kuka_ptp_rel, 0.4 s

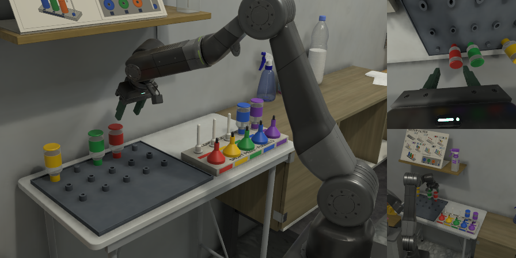R joints -8 37 71 -13 44 26, 726 -9 167, 49 -9 -87, 19 98 0, 57. Torso joints 308. Base. Camera -124 902 641, 51 -76 -39, -82 -57 2

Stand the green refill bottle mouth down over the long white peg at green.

PTP_REL {A1 -5.47, A2 6.95, A3 -7.85, A4 -3.16, A5 2.20, A6 6.83}
